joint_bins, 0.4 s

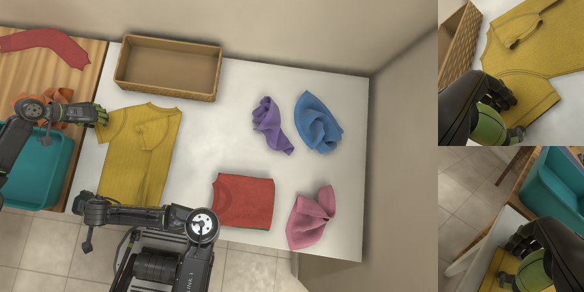R joints 72 7 -93 102 67 -52 7, 319 159 16, 0 -1 -100, 0 100 -1, 32, tips 15 23 124, 21 70 125, 4 70 125, -12 70 122, -28 73 109. L joints 68 33 -64 48 100 -68 -62, 617 233 16, -1 0 -100, -38 92 0, 32, tips 15 -23 124, 21 -70 125, 4 -70 125, -13 -71 122, -27 -73 109. Torso joints 349. Base. Camera 443 -265 897, 19 3 -98, 16 -99 0

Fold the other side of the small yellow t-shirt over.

127 128 127 126 127 129 127 85 128 128 128 128 128 128 128 128 128 128 128 128 128 128 128 128 126 128 124 128 128 125 85 128 128 128 128 128 128 128 128 128 128 128 128 128 128 128 128 128 128 128
